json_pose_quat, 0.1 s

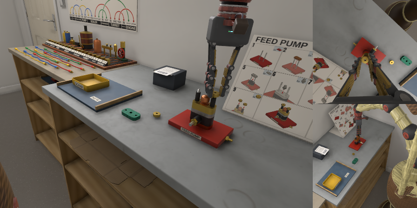R 699 21 1005, 0 0 -100, -86 51 0, 22. Camera 312 -327 1194, 45 77 -45, 88 -48 6
{"arm": {"position": [0.699, 0.021, 1.005], "rotation": [0.002, 0.497, -0.868, 0.001], "gripper": 0.022}}

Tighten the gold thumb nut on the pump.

{"arm": {"rotation": [0.002, 0.268, -0.963, 0.001], "gripper": 0.012}}
